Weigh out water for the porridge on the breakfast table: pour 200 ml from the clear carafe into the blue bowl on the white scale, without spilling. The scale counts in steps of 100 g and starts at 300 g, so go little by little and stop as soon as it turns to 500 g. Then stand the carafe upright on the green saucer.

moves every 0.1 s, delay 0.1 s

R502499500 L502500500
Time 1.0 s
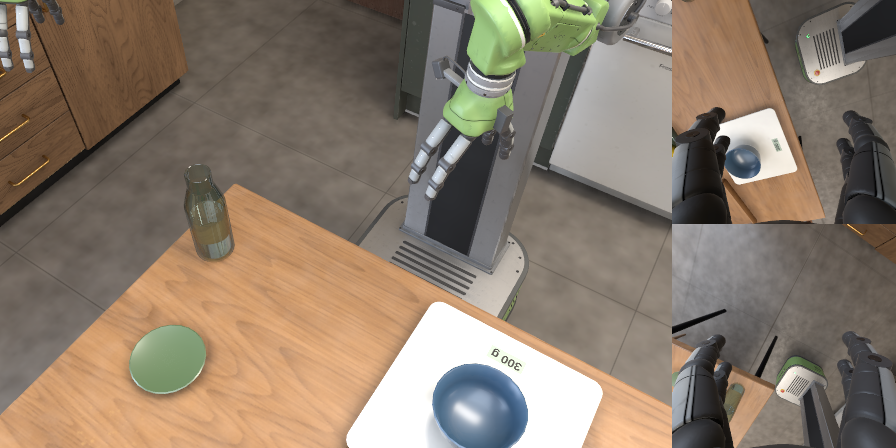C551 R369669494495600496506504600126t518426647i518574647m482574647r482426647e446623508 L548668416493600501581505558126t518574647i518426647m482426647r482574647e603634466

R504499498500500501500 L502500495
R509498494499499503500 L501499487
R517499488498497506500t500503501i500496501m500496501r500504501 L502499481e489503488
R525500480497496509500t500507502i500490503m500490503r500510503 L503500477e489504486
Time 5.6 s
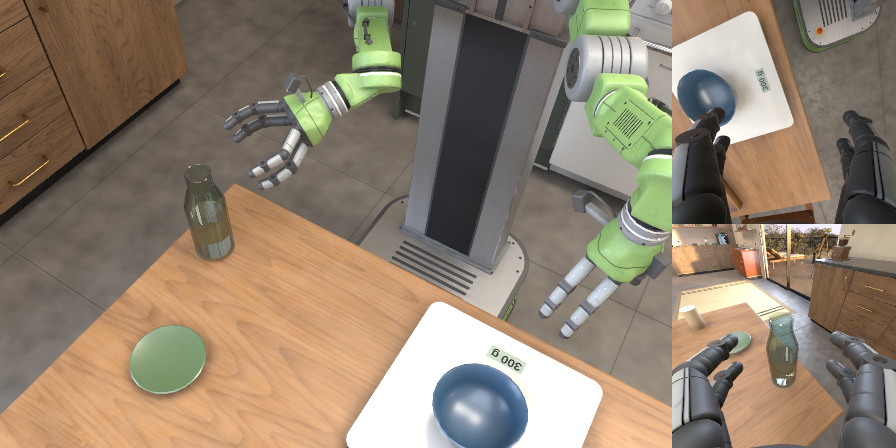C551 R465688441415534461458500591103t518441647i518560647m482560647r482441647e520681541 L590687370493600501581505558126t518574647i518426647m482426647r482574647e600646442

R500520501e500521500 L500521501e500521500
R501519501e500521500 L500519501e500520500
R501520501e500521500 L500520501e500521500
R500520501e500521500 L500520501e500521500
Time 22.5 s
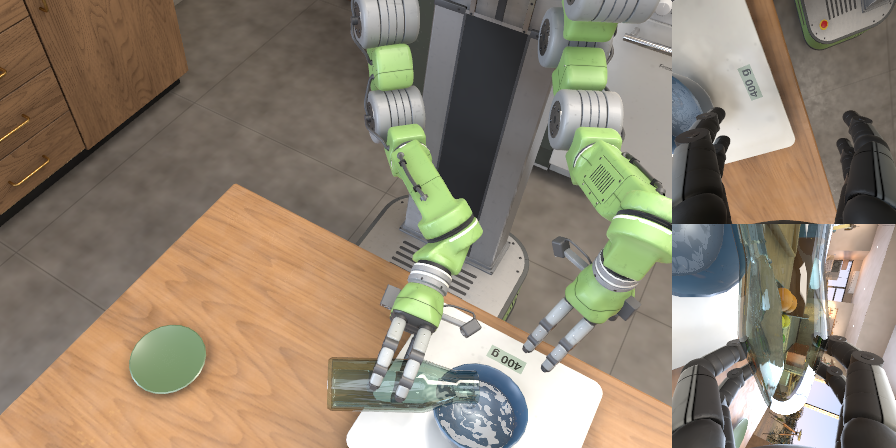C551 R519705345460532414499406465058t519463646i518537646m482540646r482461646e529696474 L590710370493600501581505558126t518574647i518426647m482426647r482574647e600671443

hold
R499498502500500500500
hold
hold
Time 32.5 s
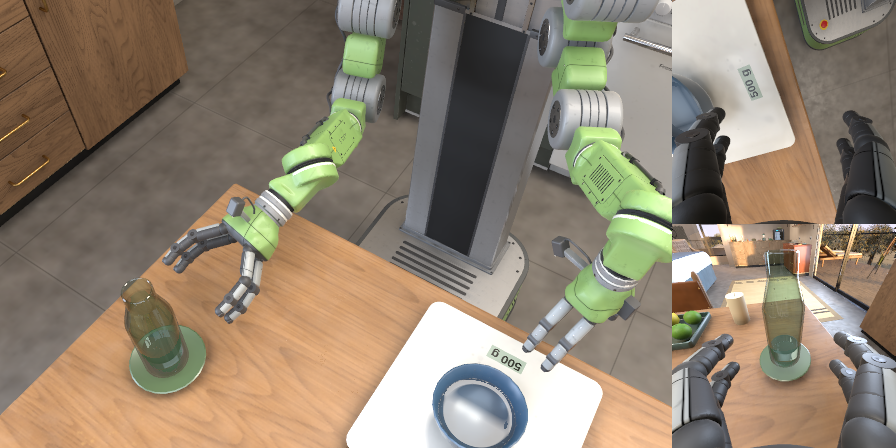C551 R449707389433534434430500571112t519435647i518564647m482564647r482436647e514707501 L590710370493600501581505558126t518574647i518426647m482426647r482574647e600671442

hold
hold
hold
hold
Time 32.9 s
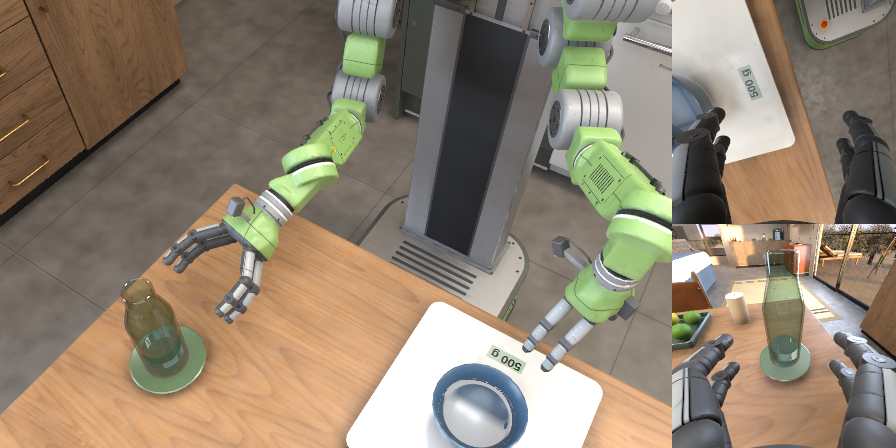C551 R449707389433534434430500571112t519435647i518564647m482564647r482436647e514707501 L590710370493600501581505558126t518574647i518426647m482426647r482574647e600671442

done
